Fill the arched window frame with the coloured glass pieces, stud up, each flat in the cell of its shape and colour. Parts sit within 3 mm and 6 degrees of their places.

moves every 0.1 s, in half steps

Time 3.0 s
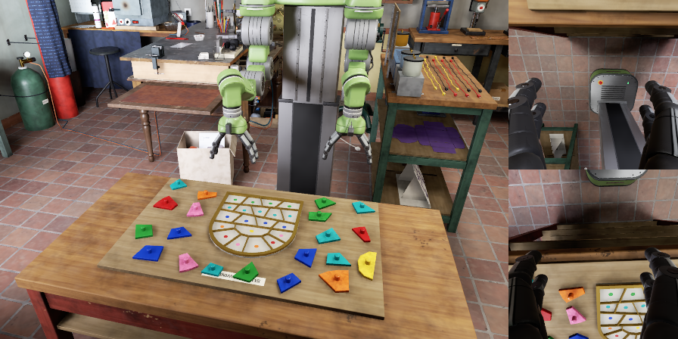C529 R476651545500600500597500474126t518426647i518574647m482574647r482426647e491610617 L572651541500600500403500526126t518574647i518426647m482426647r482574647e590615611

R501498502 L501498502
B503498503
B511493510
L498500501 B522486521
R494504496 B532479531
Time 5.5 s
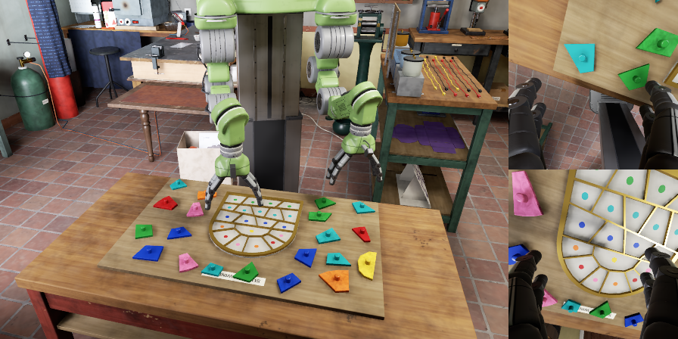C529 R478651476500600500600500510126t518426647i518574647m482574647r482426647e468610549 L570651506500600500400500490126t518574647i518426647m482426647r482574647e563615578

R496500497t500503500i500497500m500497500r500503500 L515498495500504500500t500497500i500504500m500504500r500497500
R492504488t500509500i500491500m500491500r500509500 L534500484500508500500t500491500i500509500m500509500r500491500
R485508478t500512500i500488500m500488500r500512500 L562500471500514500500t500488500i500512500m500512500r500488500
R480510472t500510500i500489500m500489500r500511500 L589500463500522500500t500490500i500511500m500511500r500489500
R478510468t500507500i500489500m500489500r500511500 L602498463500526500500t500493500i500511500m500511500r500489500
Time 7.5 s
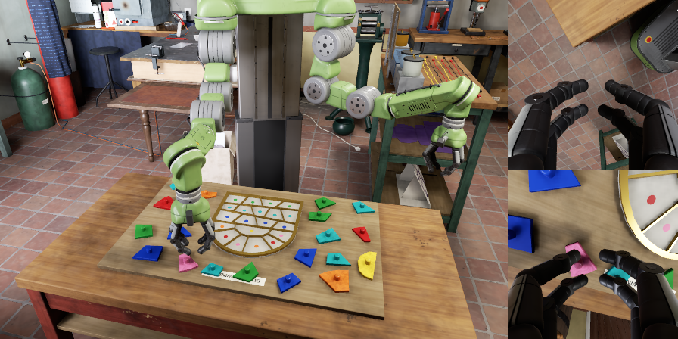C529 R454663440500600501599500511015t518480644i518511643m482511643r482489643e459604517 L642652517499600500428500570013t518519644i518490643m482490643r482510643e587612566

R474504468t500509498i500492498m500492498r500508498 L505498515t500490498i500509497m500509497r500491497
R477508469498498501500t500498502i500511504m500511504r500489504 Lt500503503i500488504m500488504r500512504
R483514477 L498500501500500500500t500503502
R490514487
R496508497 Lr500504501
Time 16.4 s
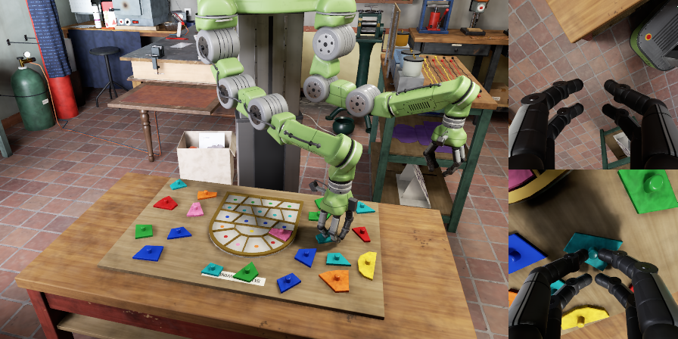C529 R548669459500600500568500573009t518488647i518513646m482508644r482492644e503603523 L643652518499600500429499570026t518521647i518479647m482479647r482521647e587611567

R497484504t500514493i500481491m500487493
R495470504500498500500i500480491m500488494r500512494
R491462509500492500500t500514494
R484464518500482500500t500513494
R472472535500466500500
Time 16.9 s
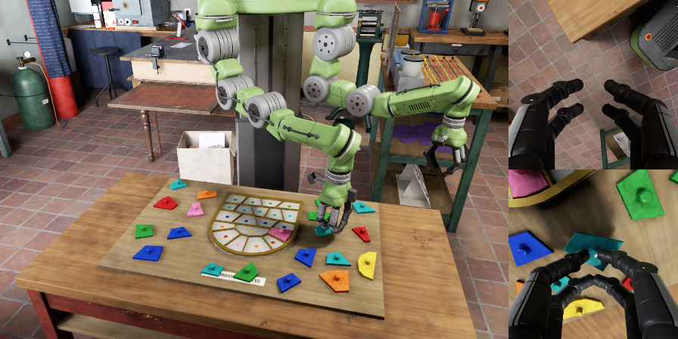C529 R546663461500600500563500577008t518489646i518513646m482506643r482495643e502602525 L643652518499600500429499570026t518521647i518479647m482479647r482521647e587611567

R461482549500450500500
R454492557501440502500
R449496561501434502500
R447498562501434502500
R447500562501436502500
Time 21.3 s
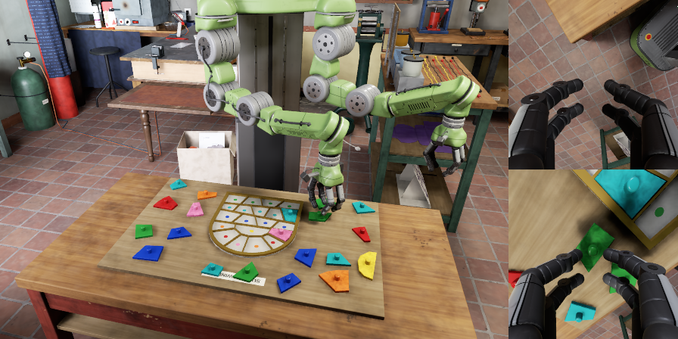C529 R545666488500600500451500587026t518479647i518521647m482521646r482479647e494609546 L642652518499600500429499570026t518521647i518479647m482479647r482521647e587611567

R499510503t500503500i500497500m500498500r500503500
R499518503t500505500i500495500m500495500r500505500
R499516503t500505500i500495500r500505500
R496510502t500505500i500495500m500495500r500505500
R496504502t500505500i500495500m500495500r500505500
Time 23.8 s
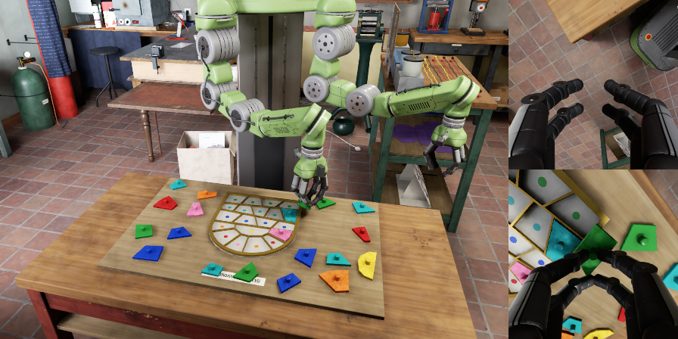C529 R533660489500600500590500543008t518489646i518512646m482506643r482495643e487616548 L642652518499600500429499570026t518521647i518479647m482479647r482521647e587611567

R468498508500580500500
R468500511500582500500
R467500513501582502500
R467498515500582500500e484506514
R467498515500582500500
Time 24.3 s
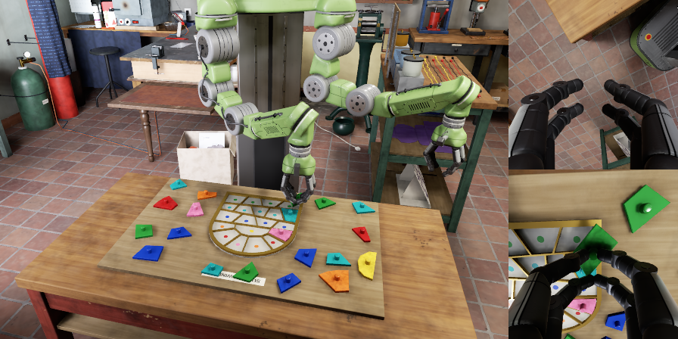C529 R525660492500600500597500475008t518489646i518512646m482506643r482495643e483620552 L642652518499600500429499570026t518521647i518479647m482479647r482521647e587611567

R466498518500580500500
R467502520500580500500
R472508520500578500500
R476516520503572501500
R481518516503552501500
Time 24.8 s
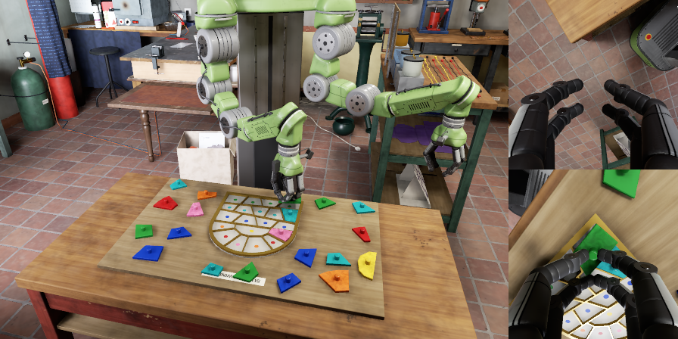C529 R517663497500600500550501414008t518489646i518512646m482506643r482495643e478626557 L642652518499600500429499570026t518521647i518479647m482479647r482521647e587611567

R489514510500532500500
R494508505
R497502504500504500500
hold
hold
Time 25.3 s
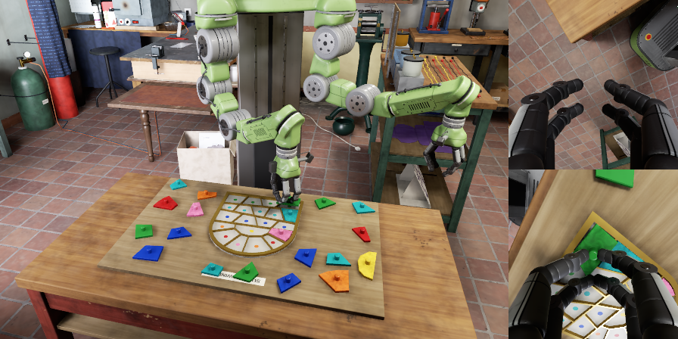C529 R516664498499600500541500409008t518489646i518512646m482506643r482495643e477628558 L642652518499600500429499570026t518521647i518479647m482479647r482521647e587611567

R498504501500494500500
R498508501500490500500
R498510501500492500500
R496512502e499504503
R497512504e498502505
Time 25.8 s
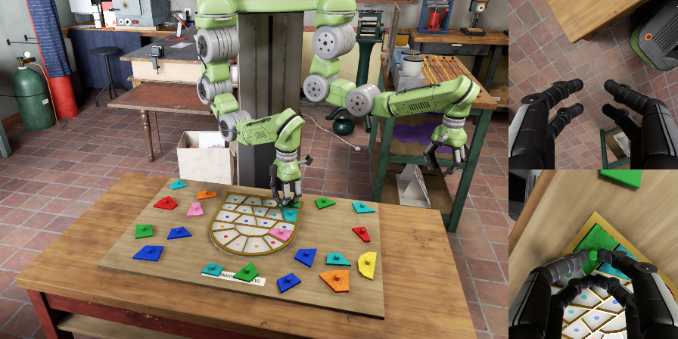C529 R516667498499600500546501411008t518489646i518512646m482506643r482495643e477629559 L642652518499600500429499570026t518521647i518479647m482479647r482521647e587611567

R497510504e499502503
R498504501499500498500e501500502
R498500501e500500500
Re502500499
hold
Rt500510495i500485494m500491496r500509496
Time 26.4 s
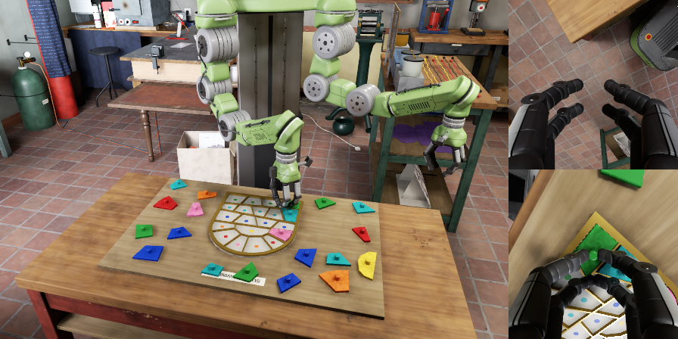C529 R516668498500600500546500411008t518489646i518512646m482506643r482495643e477630559 L642652518499600500429499570026t518521647i518479647m482479647r482521647e587610567

Rt500504499i500495499m500497499r500503499
Rt500499500i500501500m500501500r500499500
Rt500499500m500501500r500499500
Rt500498500i500501500m500502500r500498500
R498498501t500498500i500502500m500502500r500498500
R498496501t500494500i500506500m500506501r500493501
R498484501t500493500i500507500m500509502r500490502
R499472503i500505500m500509502r500490502
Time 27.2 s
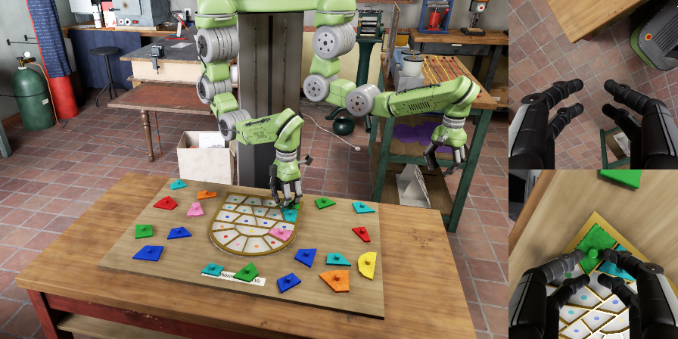C529 R516666497500600500546500411024t518480647i518520647m482515645r482486645e477629559 L642652518499600500429499570026t518521647i518479647m482479647r482521647e587610567

R512472501500496500500m500507502r500493502
R531478501500490500500r500495501
R565488496500482500500m500503501
R594496493500474500500
R611498492500470500500m500501500
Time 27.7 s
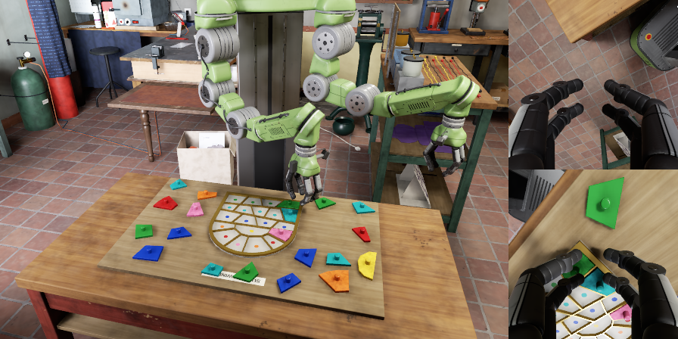C529 R533663496499600501559501419026t518479647i518521647m482521647r482479646e485625553 L642652518499600500429499570026t518521647i518479647m482479647r482521647e587610567

R619498491499468498500
R620498492499466498500
R618498493499466498500
R616502494498468496500
R606508495498472496500
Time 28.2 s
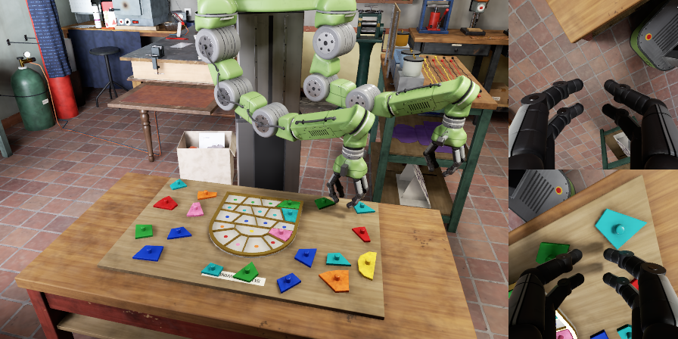C529 R565663493498600501581502441026t518479647i518521647m482521647r482479646e506618543 L643652518499600500429500570026t518521647i518479647m482479647r482521647e587610567

R578512497498478496500
R546514498498486496500
R518510500
hold
hold
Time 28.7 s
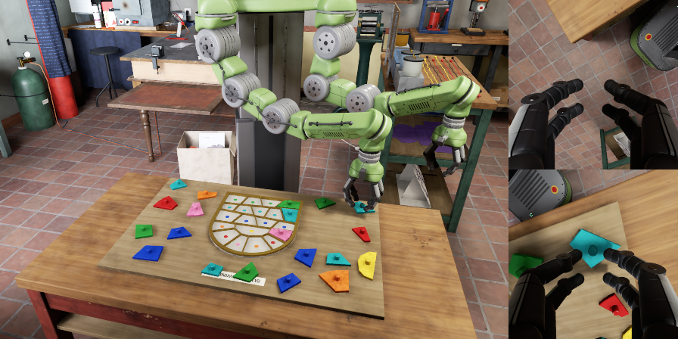C529 R574666493499600500585501448026t518479647i518521647m482521647r482479646e514613540 L642652518499600500429499570026t518521647i518479647m482479647r482521647e587610567

hold
R498508501t500503500i500497500m500497500r500502500
R498516501t500505500i500495500m500495500r500504500
R498514501t500505500i500495500m500495500r500504500
R498510501t500505500i500495500m500495500r500504500
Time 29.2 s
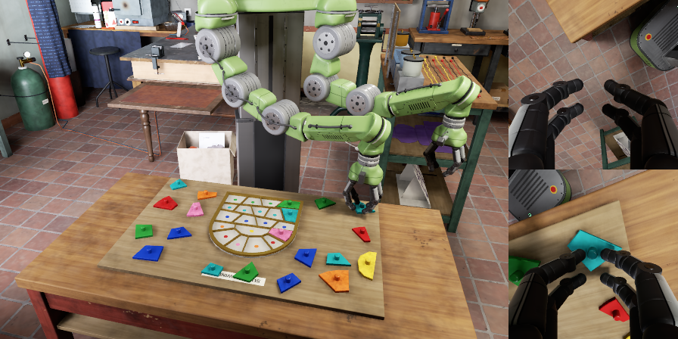C529 R574669493499600500585501448017t518484647i518517647m482516647r482483646e514614540 L643652518499600500429499570026t518521647i518479647m482479647r482521647e587610567

Rt500505500i500495500m500495500r500504500
Rt500505500i500495500m500495500r500504500
R497498504t500500499i500495500m500495500r500504500
Rt500499500i500499500r500504501
Rt500505498i500495498m500496498r500503499
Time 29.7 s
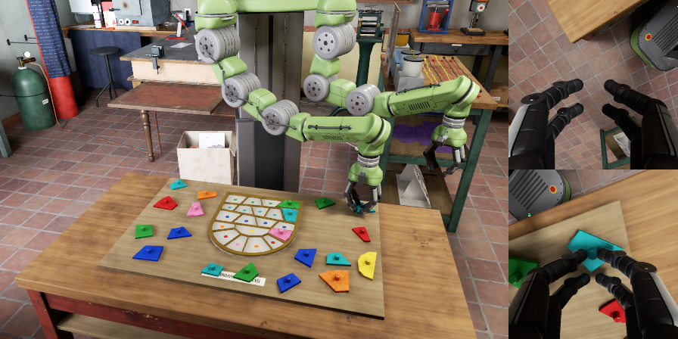C529 R574669493500600500585500448011t518486647i518513647m482510647r482488647e514615540 L643652518499600500429499570026t518521647i518479647m482479647r482521647e587610567

R496496502t500512496i500488495m500490495r500510495
R496484502t500516493i500481491m500484491r500516491
R496470502i500480490m500485492r500514492
R485464501500502500500t500514494i500479490m500487494r500513494
R464464499500506500500
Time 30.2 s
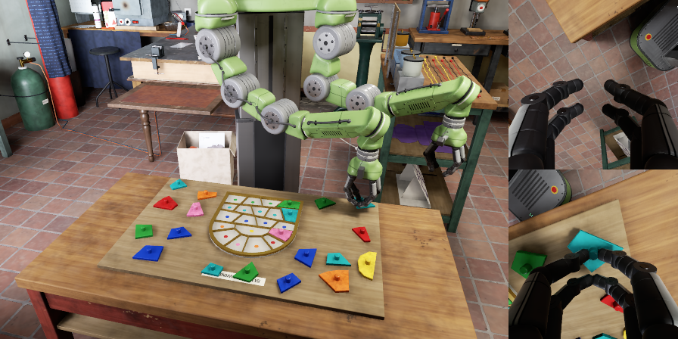C529 R572663492500600500585500447008t518489646i518512647m482504644r482493644e513614540 L643652518499600500429499570026t518521647i518479647m482479647r482521647e587610567

R431472495500512500500
R403482490500518500500
R385492490500522500500
R378496489501524502500
R378500489501524502500
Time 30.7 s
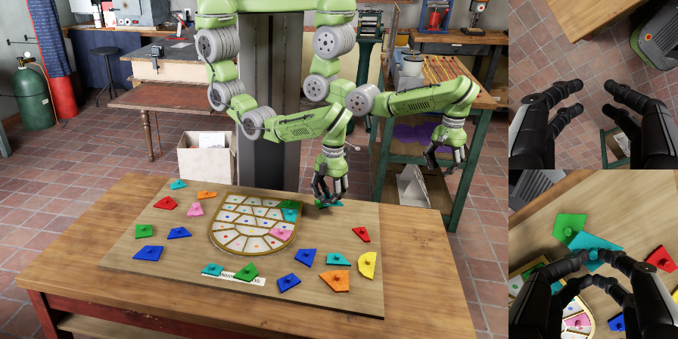C529 R545660490501600499573499432008t518489646i518512647m482504644r482493644e497621544 L642652518499600500429499570026t518521647i518479647m482479647r482521647e587610567

R380500488501524502500
R380500488501524502500
R378502489501524502500
R383508491501522502500
R392514491501520502500
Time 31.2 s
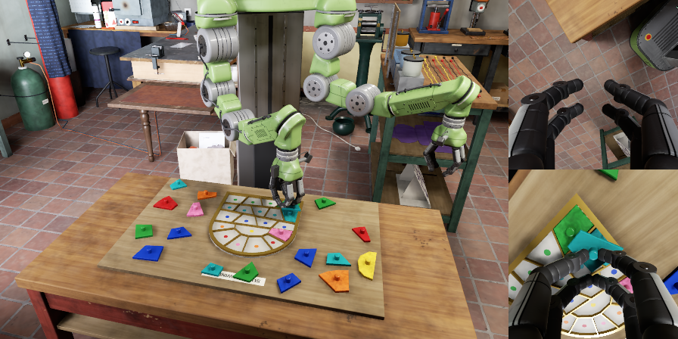C529 R514661487501600500557499418008t518489646i518512647m482504644r482493644e480625550 L642652518499600500429499570026t518521647i518479647m482479647r482521647e587610567

R420518493501516502500
R452518496501510502500
R478512499
hold
R498500501499500503500
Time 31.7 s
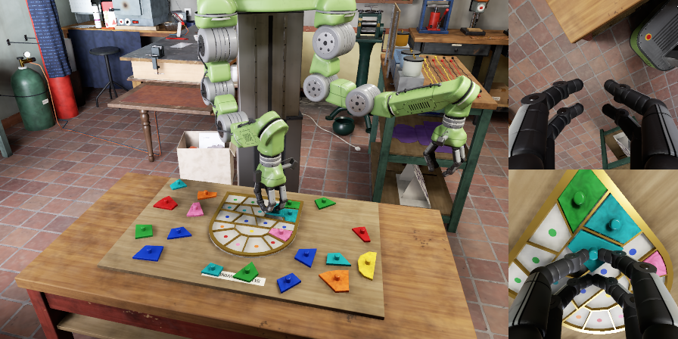C529 R505664486500600500552500415008t518489646i518512647m482504644r482493644e475628552 L643652518499600500429499570026t518521647i518479647m482479647r482521647e587610567

hold
hold
R495502503
R495506503
R495512503500502500500
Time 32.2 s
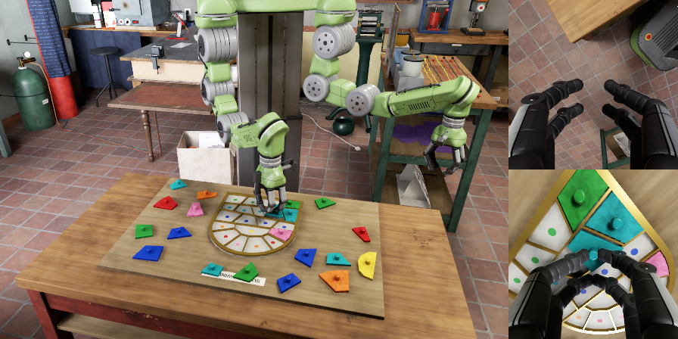C529 R504666486499600500552500415008t518489646i518512647m482504644r482493644e475628553 L642652518499600500429499570026t518521647i518479647m482479647r482521647e587610567

R496514502e501502502
R498512501e499498503
R499508503e501500502
Re500502500
hold
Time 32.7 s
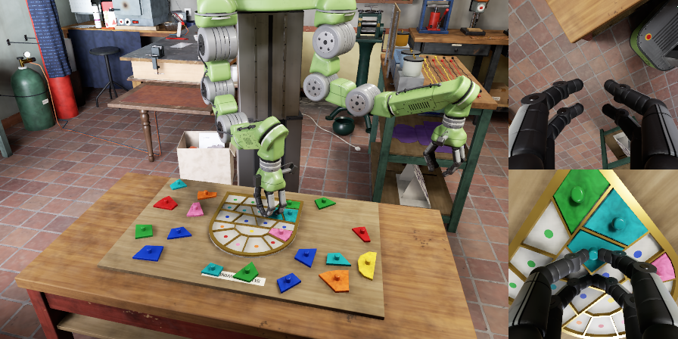C529 R504668486499600500551500414008t518489646i518512647m482504644r482493644e475629553 L642652518499600500429499570026t518521647i518479647m482479647r482521647e587610567

R498500501
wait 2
Rt500510496i500484493m500491496r500510496
R497498504t500504499i500494498m500497499r500503499
Rt500499500i500501500m500501500r500499500
Rt500499500i500501500m500501500
R498498501t500498500i500502500m500502500r500498500
R498496501t500498500i500502500m500502500r500498500
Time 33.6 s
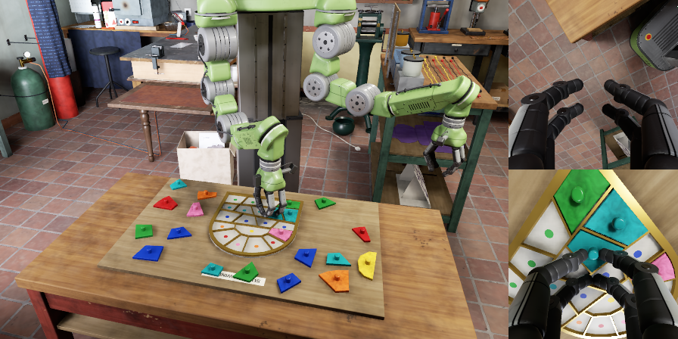C529 R504668486499600500551500414012t518487647i518514647m482506644r482491644e475629553 L642652518499600500429499570026t518521647i518479647m482479647r482521647e587610567

R498484501t500495499i500505499m500508500r500494500
R499474503t500493499i500506499m500512501r500491501
R512472507500496500500i500505500m500511502r500491502
R528478513500492500500m500508502
R558488524500488500500r500496501
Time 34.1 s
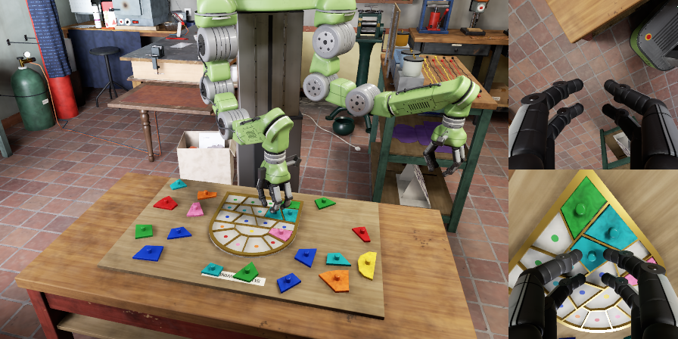C529 R509662488499600500555500416026t518479646i518521647m482519646r482481646e476626553 L642652518499600500429499570026t518521647i518479647m482479647r482521647e587610567

R586496533500482500500
R602498538501478497500
R607500540501476497500m500501500
R605504541499478498500
R593510538499480498500
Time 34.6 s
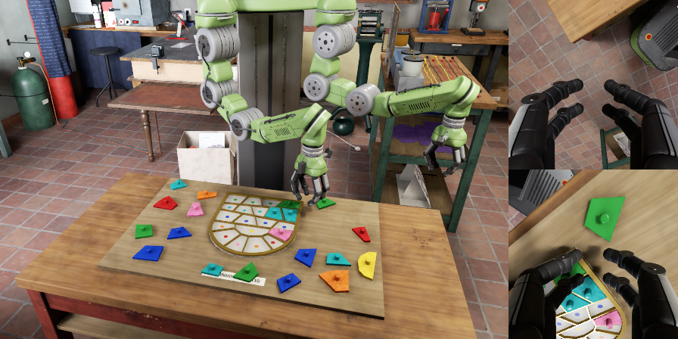C529 R537663498499600500571500429026t518479646i518521647m482521647r482479646e487625552 L643652518499600500429499570026t518521647i518479647m482479647r482521647e587610567

R568514528499484498500
R541514516501490497500
R516508510
R502502504
hold
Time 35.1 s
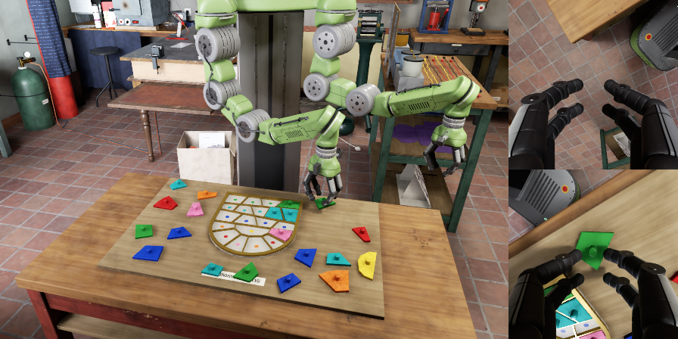C529 R545666501500600500575500434026t518479646i518521647m482521647r482479646e492627552 L642652518499600500429499570026t518521647i518479647m482479647r482521647e587610567

hold
R496506502t500501500i500497500m500497500r500502500
R496516502t500504500i500495500m500495500r500504500
R496514502i500495500r500504500
R498510501t500504501i500495500m500495500r500504500
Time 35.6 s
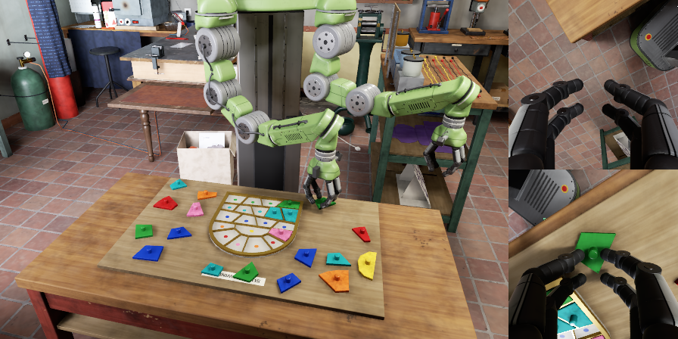C529 R545669501500600500575500434018t518483646i518516647m482517647r482483646e492628552 L643652518499600500429499570026t518521647i518479647m482479647r482521647e587610567

R498504501t500504501i500495500m500495500r500504500
Rt500504500i500495500m500495500r500504500
Rt500506500i500495500m500495500r500505500
Rt500503500i500499500r500505500
Rt500504498i500494497m500496498r500504498
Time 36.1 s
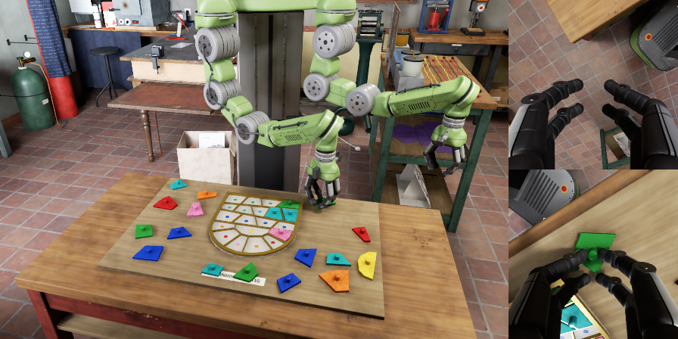C529 R545669501500600500575500434010t518487647i518513648m482510647r482488646e492629552 L642652518499600500429499570026t518521647i518479647m482479647r482521647e587610567

R496496502t500508496i500486494m500490495r500510496
R498484501t500513494i500479490m500484492r500515492
R496472502t500513494m500486493r500513493
R484466503500504500500t500514494i500479491m500486494r500513494
R462466504500512500500
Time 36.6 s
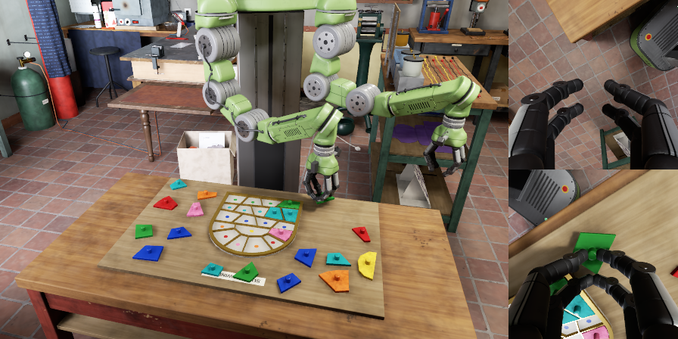C529 R543663501500600500573500432008t518487646i518511647m482505644r482494644e491626552 L643652518499600500429499570026t518521647i518479647m482479647r482521647e587610567

R430472506500522500500
R400482509501532502500i500480490m500487493
R383492510501538502500
R376498509501540502500
R376500509501540502500
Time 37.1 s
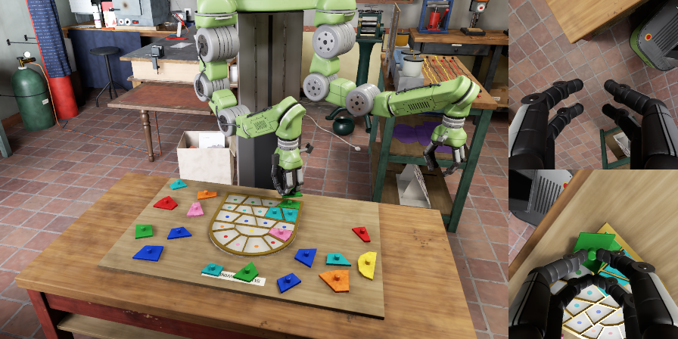C529 R515660503500600500548500412008t518487647i518511647m482504644r482493644e476626561 L642652518499600500429499570026t518521647i518479647m482479647r482521647e587610567

R379502510501540502500
R383508509501540502500
R392516509501536502500
R420518509499526503500
R452518505499516503500
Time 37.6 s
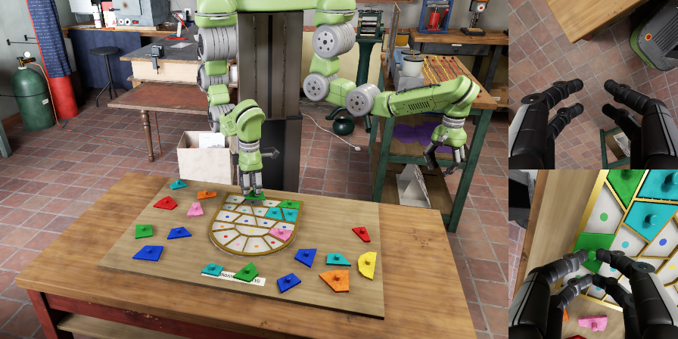C529 R489663505500600500520500402008t518487647i518511647m482504644r482493644e466628573 L642652518499600500429499570026t518521647i518479647m482479647r482521647e587610567

R477512502501508502500
Re494460516
hold
hold
R498504501500498500500
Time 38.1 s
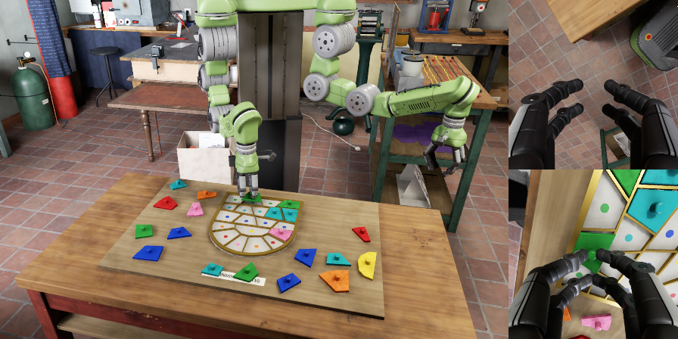C529 R487664505500600500518500402008t518487647i518511647m482504644r482493644e465629573 L642652518499600500429499570026t518521647i518479647m482479647r482521647e587610567

R498508501
R498512501500498500500
R498514501e499506503
R498512501e498502505
R498510501e498502505
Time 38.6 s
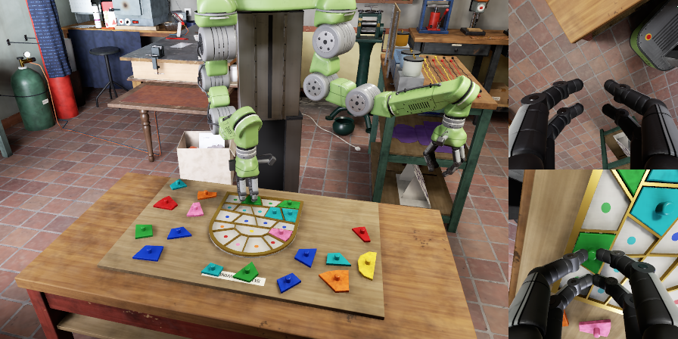C529 R487668505500600501519501402008t518487647i518511647m482504644r482493644e465630574 L642652518499600500429499570026t518521647i518479647m482479647r482521647e587610567

Re499502503
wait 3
Rt500511495i500485493m500490495r500510495
Rt500504499i500495498m500497499r500504499
R499498503t500499500i500501500m500501500r500499500
Rt500499500i500501500m500501500r500499500e499494503
Rt500498500i500501500m500501500r500498500
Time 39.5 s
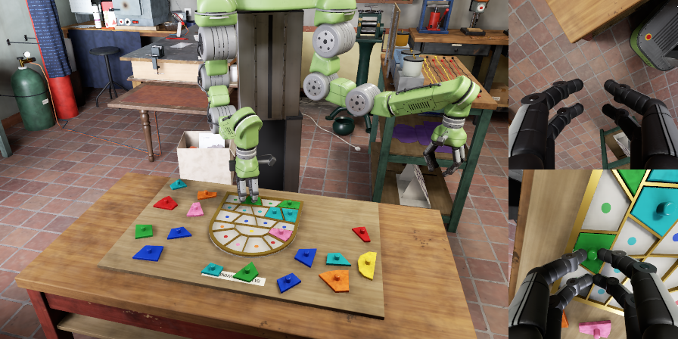C529 R487668505500600501519501402012t518485647i518513647m482506645r482492645e465630574 L642652518499600500429499570026t518521647i518479647m482479647r482521647e587610567

R498498501t500498500i500502500m500502500r500498500
R498486501t500494499i500507499m500508500r500494500
R496472500t500493500i500508500m500512501r500491501
R487472495t500496500m500511502r500491502
R474478483i500503500m500508501r500493501
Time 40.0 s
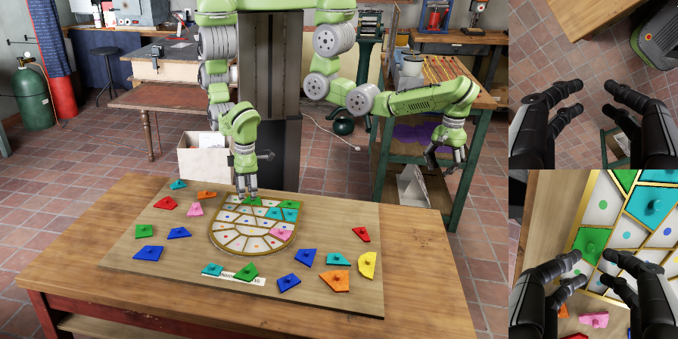C529 R485663503500600501519501402026t518479647i518520647m482518646r482482646e465627573 L642652518499600500429499570026t518521647i518479647m482479647r482521647e587610567

R451490461m500504501r500496501
R431496442
R419498432
R414498430498500501500m500501500
R413498428
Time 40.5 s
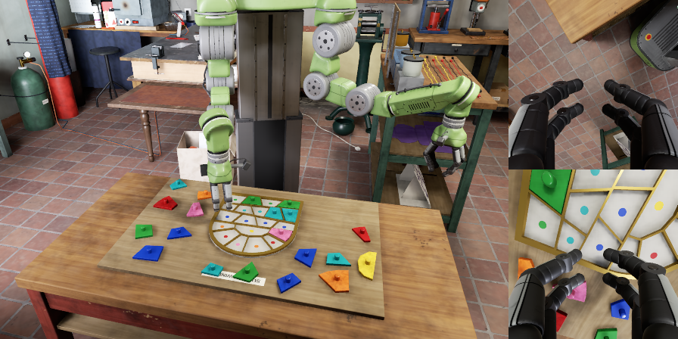C529 R466662487500600501519501402026t518479647i518521647m482520646r482480647e464624561 L642652518499600500429499570026t518521647i518479647m482479647r482521647e587610567

R412500431
R412498431
R413498428
R412498426
R413498428
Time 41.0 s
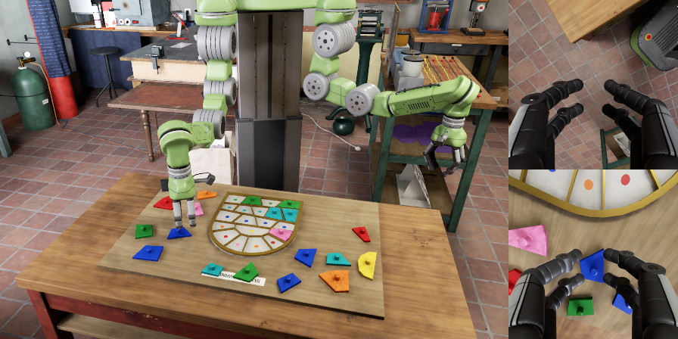C529 R442662467500600501519501402026t518479647i518521647m482521646r482480647e457621541 L642652518499600500429499570026t518521647i518479647m482479647r482521647e587610567

R413498428
R416498429
R419504430
R424510436
R446512455
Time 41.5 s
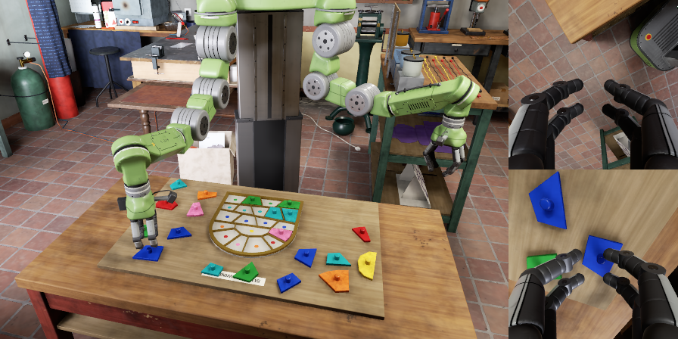C529 R420664449500600502519501402026t518479647i518521647m482521646r482480647e445612522 L642652518499600500429499570026t518521647i518479647m482479647r482521647e587610567

R468512473
R486508489
hold
hold
hold
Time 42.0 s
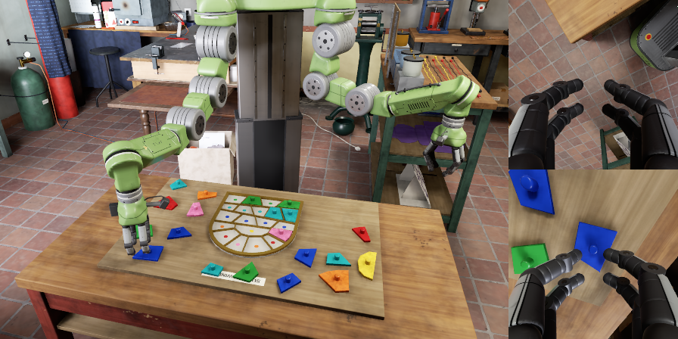C529 R417666446500600500519500402026t518479647i518521647m482521646r482480647e442610519 L642652518499600500429499570026t518521647i518479647m482479647r482521647e587610567

hold
hold
R501500502
hold
hold
R501498502
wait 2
